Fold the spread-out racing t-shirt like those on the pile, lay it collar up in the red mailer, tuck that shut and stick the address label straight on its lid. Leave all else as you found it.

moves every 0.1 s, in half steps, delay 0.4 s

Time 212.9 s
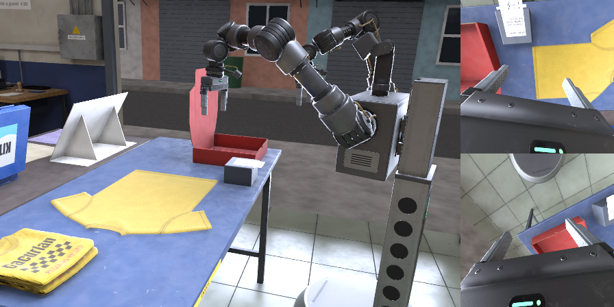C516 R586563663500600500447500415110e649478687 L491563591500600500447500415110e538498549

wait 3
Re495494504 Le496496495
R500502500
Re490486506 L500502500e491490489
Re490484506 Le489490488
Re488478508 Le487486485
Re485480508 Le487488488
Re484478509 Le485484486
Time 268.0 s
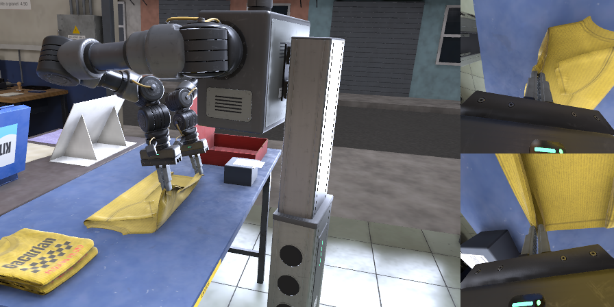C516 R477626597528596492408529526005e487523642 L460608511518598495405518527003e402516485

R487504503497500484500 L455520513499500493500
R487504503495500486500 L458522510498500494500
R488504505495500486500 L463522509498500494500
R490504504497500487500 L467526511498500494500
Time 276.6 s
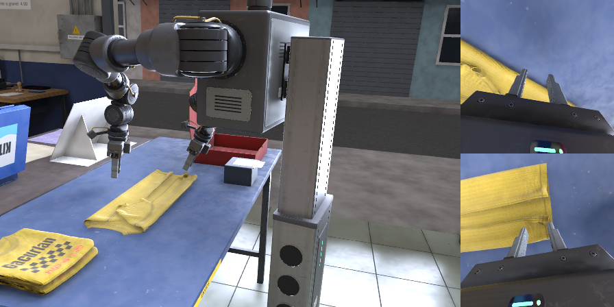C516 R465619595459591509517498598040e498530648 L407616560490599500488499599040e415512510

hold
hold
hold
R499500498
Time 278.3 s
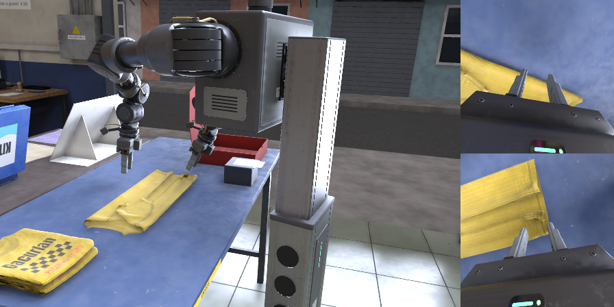C516 R469619596458590513530500596040e502531647 L413617573490599501505500600040e420514522

R470500478500490500500e478498487 B500500477
R470498478500492503500e478498487 L501500502 B500500477
R469500477498490501500e481500487 B500500478
R469498477500490500500e478502487 B500500479
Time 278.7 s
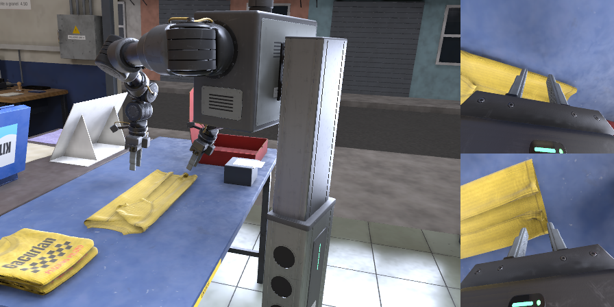C516 R469619597459590514531500595040e507531646 L419617583490599502513500599040e423514531

R469500480500490500500e481502487 L497500497 B500500480
R470500478500490500500 L496500495 B500500481
R472500480500492500500 L496500495 B500500482
R474498480500492500500 L496500495 B500500485
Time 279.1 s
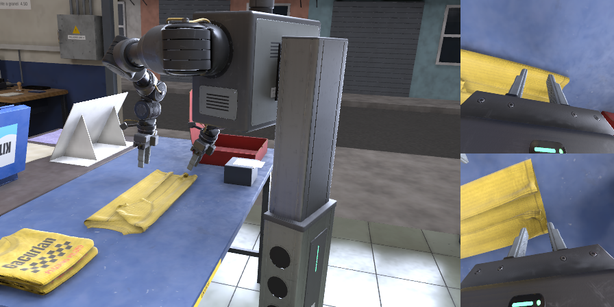C516 R470619597458590513531500595040e513531645 L425617592490599502520500598040e425514539

R476498481500492500500 L495500494500498500500 B500500487
R478500484500494500500 L493498492 B500500489
R481500485500494500500 L495498491500498500500 B500500491
R485500489 L492500491500498500500 B500500494
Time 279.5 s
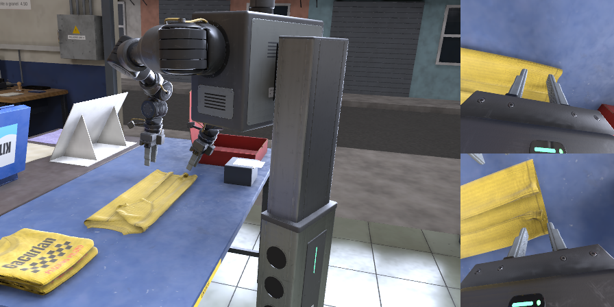C516 R469619597458590513530500595040e516531643 L430617597490599503526500597040e427514545

R488500492500496500500 L492500491500496500500
R491500492 L491500489
R493500492500498500500 L492500491500498500500
R495498494500498500500 L495500494
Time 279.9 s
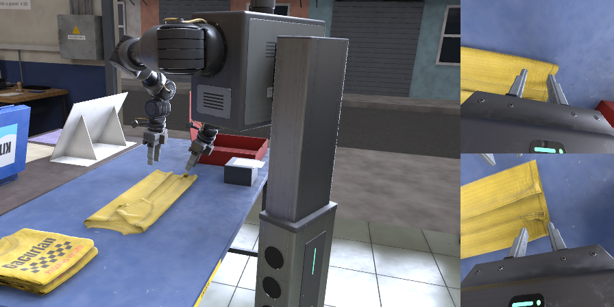C516 R468619596458590513529500596040e518531642 L432617600490599503528500596040e427514547

L497500497
hold
hold
R501504502 L504504507500500500497
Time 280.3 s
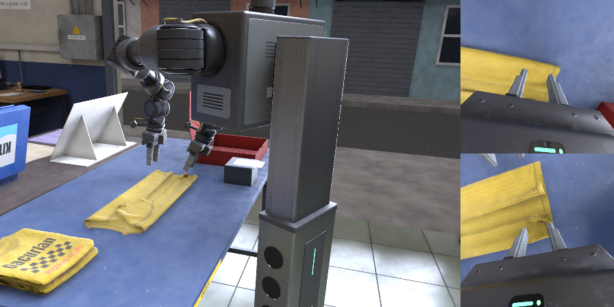C516 R466619595458590512528500596040e517531641 L431617598490599503527500596040e425514547

R503510503 L507510517
R504516507 L511518522
R505520509 L513524526e532536512
R504522507 L510528523e532542512
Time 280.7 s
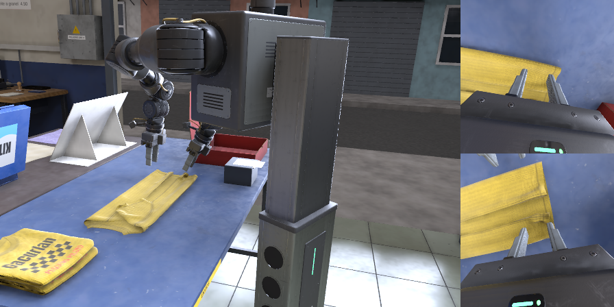C516 R466619594458590512527500596040e516531641 L431617598490599503527500596040e425514546

R503524503 L507530517
R501524502 L505532512
R500522500 L502532509e524538503
R500518500 L503530503e517536498
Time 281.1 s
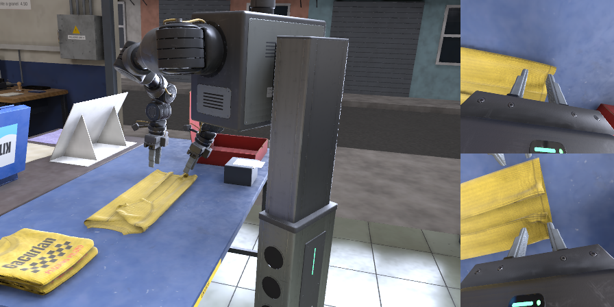C516 R466622595458590512527500596040e519533641 L432620602490599503527500596037e430518549

R498514501 L501526502
R500508500 L498514501
R500504497
hold
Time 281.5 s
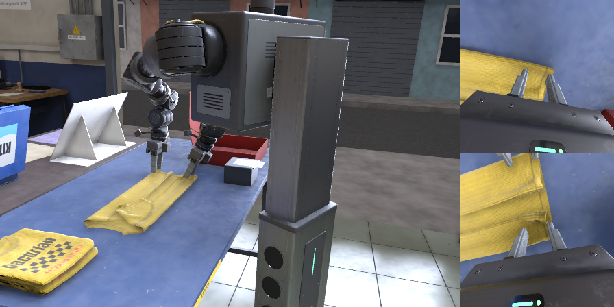C516 R467627596458590512527500596040e521537641 L434627605490599503527500596037e436526551

hold
R500500500 L500500500
hold
R500504500 L500504500
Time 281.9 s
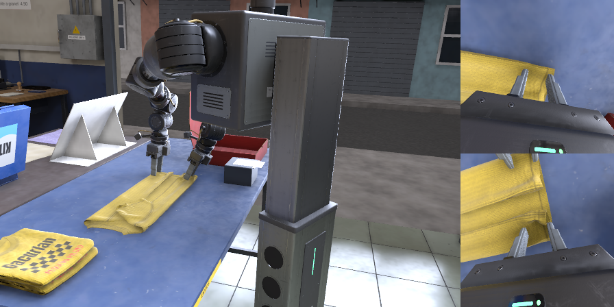C516 R467629596458590512527500596040e522539641 L433630605490599503527500596037e438529551

L500506500
R500506500500500500497 L502506499
R500506500500500500508 L500506500
L500506500
R500504500
R500506500
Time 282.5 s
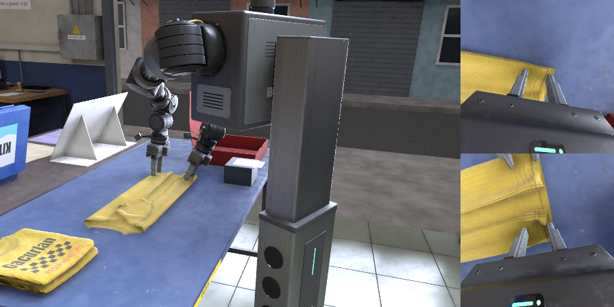C516 R466629596458590512527500596040e522539641 L433630605490599503527500596037e438530551

R500506500 L500504500
R500504500
L500504500
hold
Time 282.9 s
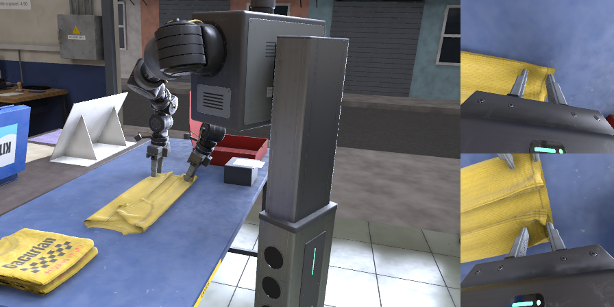C516 R466630596458590512527500596038e522540641 L434631605490599503527500596037e439530551

hold
R500504500
L500504500
R501506502 L500506500
hold
R500504500500500500493 L500504497500500500494
R500506497 L499506496
R499506493500500500490 L498506494500500500490
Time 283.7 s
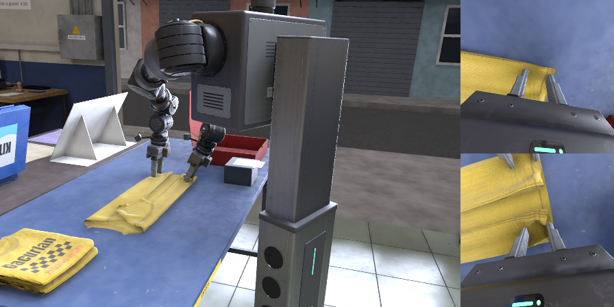C516 R466631596458590512527500596038e522540641 L434631605490599503527500596037e439531551

L499506493
R498506491499500498492 L498506491499500498493
R498504491 L496506490
R498506491499500498495 L496506493499500498495
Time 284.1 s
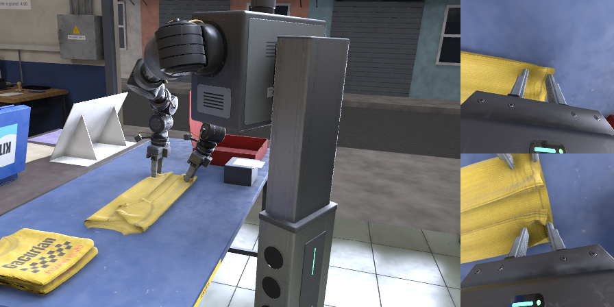C516 R466631596457590512527500596033e522540641 L434632605490599503527500596032e438531550

R499506493 L496506493498500501500
R499504493499500498494 L496506493498500501494
R498506491 L496506490
R496506493500500500497 L496506493500500500496
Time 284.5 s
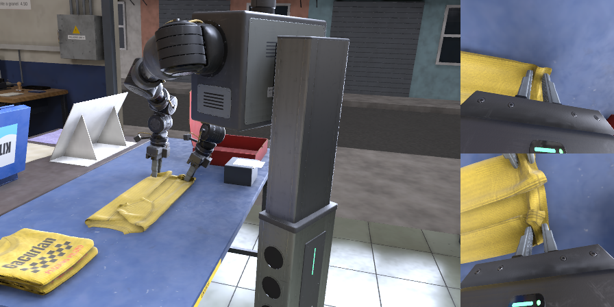C516 R466631594457590512527500596020e521541640 L433632604490599503527499596021e436530550

R496506493 L496506493
R498504494 L496506493
hold
R500506497
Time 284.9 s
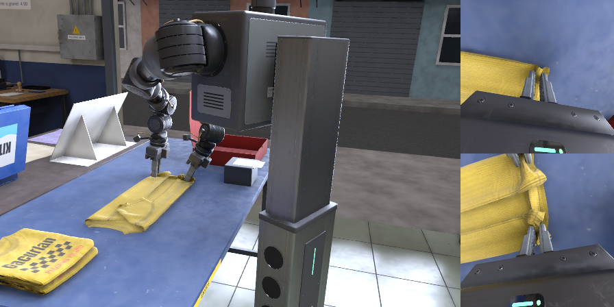C516 R466631593458590512527500596010e520541639 L433632603490599503527500596011e435530549

hold
hold
hold
hold
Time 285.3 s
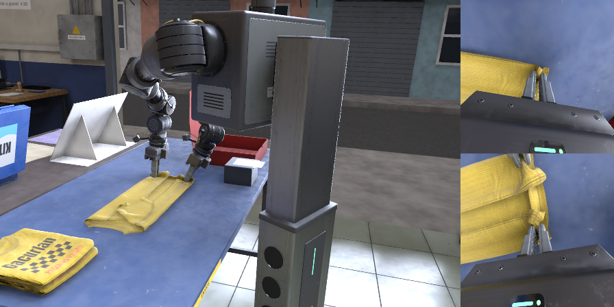C516 R465631592457590513527499596008e519541638 L433632602490599504527499596008e433530548

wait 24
L499508498
hold
L499506498
hold
hold
hold
hold
hold
hold
hold
hold
hold
hold
hold
hold
hold
hold
hold
hold
hold
hold
hold
hold
R499496493496500498500 L496496493499500498500
R498486489 L495486488
R495474486496500498500 L494474484502500499500
R494468481496500498500 L496468480503500497500
R494464476493500498500 L496464477503500497500
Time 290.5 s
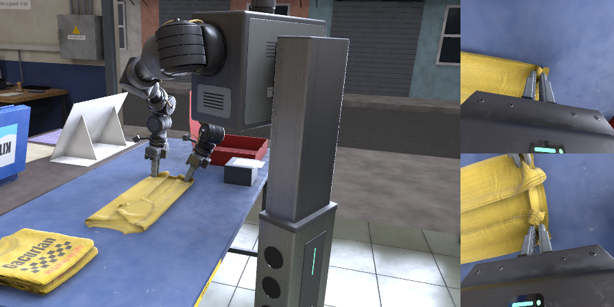C516 R466631592457590513527499596008e519542638 L433631602490599503527499596008e433530548

R495464473493500498500 L496462474502500496500
R493462471493500498500 L493460471502500496500
R491460468493500498500 L491460465505500496500
R490460464490500498500 L488458460505500496500
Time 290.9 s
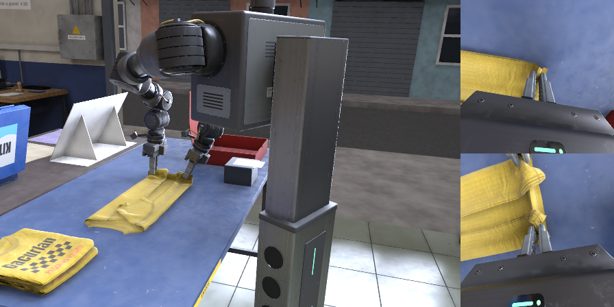C516 R465626589458590509527502596008e517539638 L432626598491600504527498596008e426526545

R488460460490500498500 L489458457505500496500
R490462455489500496500 L489460454503500497500
R487464452489500496500 L489464451505500496500
R488468450487500498500 L485468447505500496500
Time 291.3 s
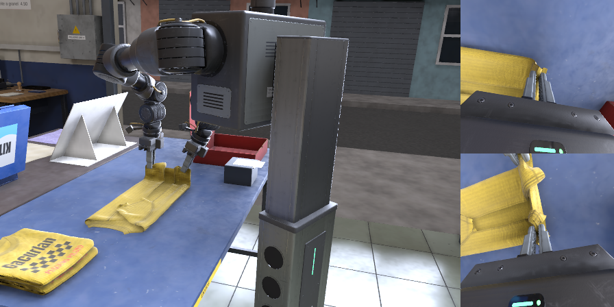C516 R463618583459591504527507596008e512534636 L430618592494600507527495596008e416519539

R486470445487500498500 L484472442503500495500
R487474442487498498500 L486476438503502495500e454480439
R485478441489498499500e468488472 L486478438503502495500e456480438
R486484438487498498500 L486486438505500493500e460484437
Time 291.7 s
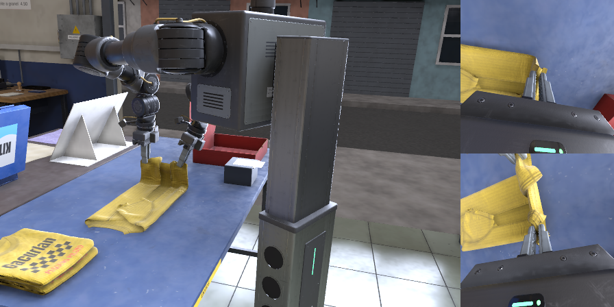C516 R461610574461592497527514595008e505529633 L428610582496599510527491596008e406514530

R486490438487500498500 L486492438505500493500e462494432
R484492439489500499500 L484494439505500493500
R484496439489498499500 L485498441505500493500
R484498439489498499500 L485498444506500495500
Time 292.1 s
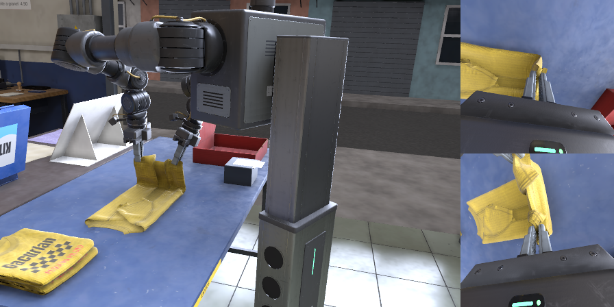C516 R458605562462592489527522594008e500527629 L425605570499599513527487595008e396509517

R485500441489498499500 L486500445506502495500
R487500442492500499500 L488500447505502496500
R488500447493500498500 L486502448505500496500
R488504450493498498500 L487506452506500498500
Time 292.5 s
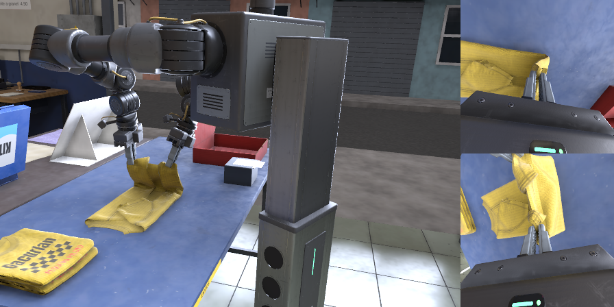C516 R455604550464591482526529592008e494528622 L422604558504598517526483595008e389509503

R489506454494498500500 L489508454504500499500
R490508458494498500500 L491510460504500499500
R491510463494500500500 L492510464
R492510467 L494510468502500499500
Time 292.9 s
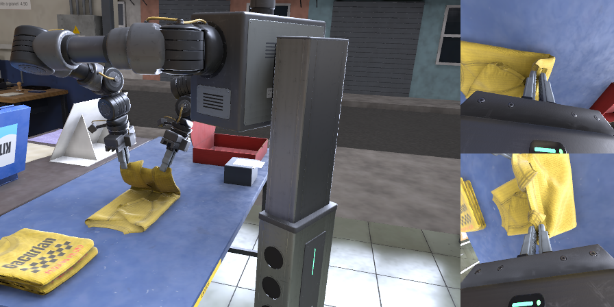C516 R452604538465590476526534590008e489531615 L419604547506598521527478594008e384510488

R495508473497500500500 L493508474502500499500
R497504484 L497504484
hold
R500500500
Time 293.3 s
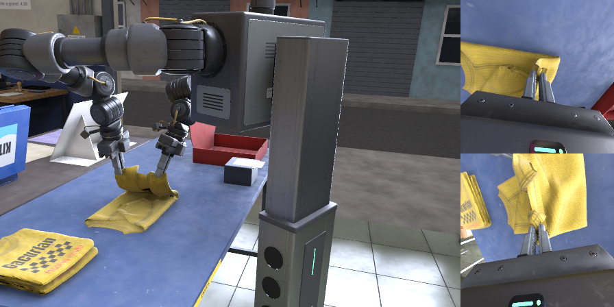C516 R450606530465590472526537589007e487534610 L417606539507597523526476593008e383512477

hold
hold
hold
hold
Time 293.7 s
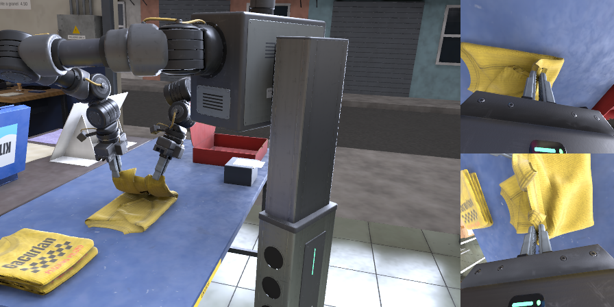C516 R449606527466590472526538589007e486536607 L417607536508597524526475593008e382513472

L500500500
R501500502
R503500503 L501500504 B500500502
B500500504
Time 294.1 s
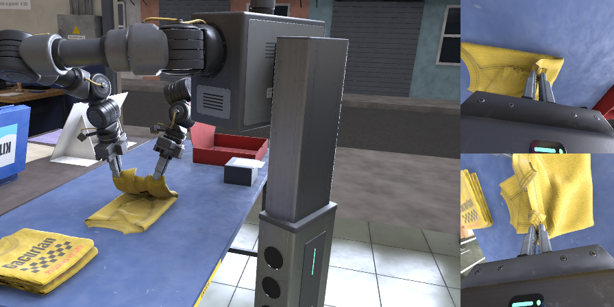C516 R449606527466589472526538589007e486536607 L417607536508597524526475593008e382513472

R501500502 L501500504501502502500 B500500506
R501500504500502500500 L502500506 B500500508
R501500507 L504500510500502500500 B500500511
R504500510500504500500 L503500513500502500500 B500500513
R505498512500504500500 L503498516500504500500 B500500514
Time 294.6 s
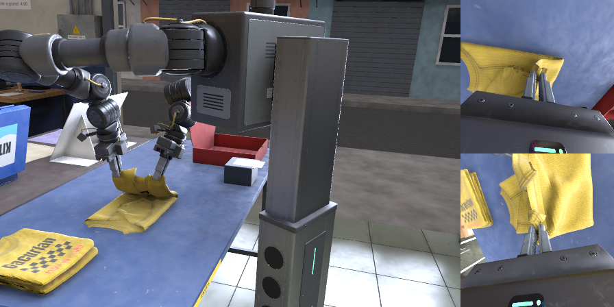C516 R449606527466589471525538589007e486536607 L416607536507597524526475593008e382513472

R505498514500506500500 L506498519500506500500e501494523 B500500515
R505500517500506500500 L507500523502506499500e504494529 B500500516
R506502519499506498500 L508500527502506499500e504496531 B500500518
R507500520499506498500 L509500529500506500500e502504530 B500500520
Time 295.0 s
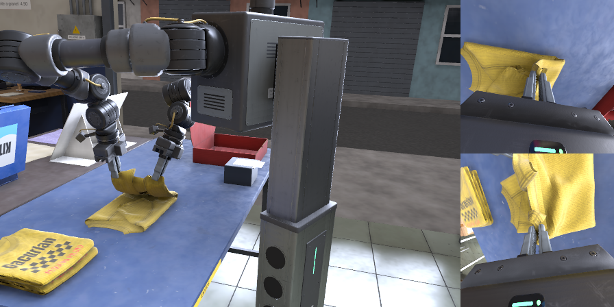C516 R449607526466589471524538589007e483536606 L416607534507597524525475594008e384513469

R506498522500508500500 L509498532500508500500e502500533 B500500521
R506500522500508500500 L509500532500508500500e502502533 B500500521
R507500526500508500500 L509500535500508500500e503502537 B500500522
R508500527500508500500 L510500536500508500500e503504537 B500500523
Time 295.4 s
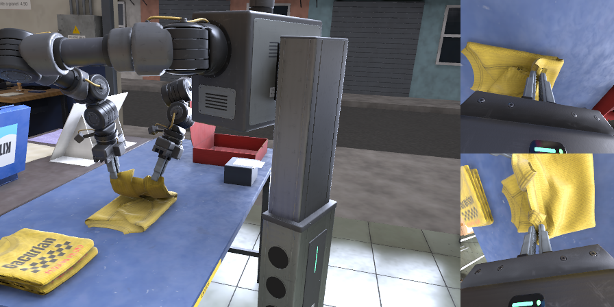C516 R449607525467590470523538590007e479536606 L416607533507597525524474594008e385512467

R508500527500510500500 L510498539500510500500e504500541 B500500524
R508500527500510500500 L510500539500510500500e504502541 B500500524
R508500527500510500500 L512500540501510502500e504502541 B500500524
R508500530500510500500 L512500540501510502500e503498540 B500500524
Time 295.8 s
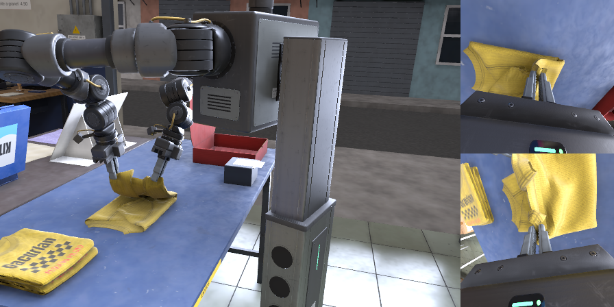C516 R449607524467590470522538590007e474536606 L415607532507597525523475594008e388513464

R508500530500510500500 L511498543500510500500 B500500523
R508500530500510500500 L511498543500510500500 B500500523
R508500530500510500500 L511500543500510500500 B500500522
R508500527500510500500 L512500540502510499500 B500500521
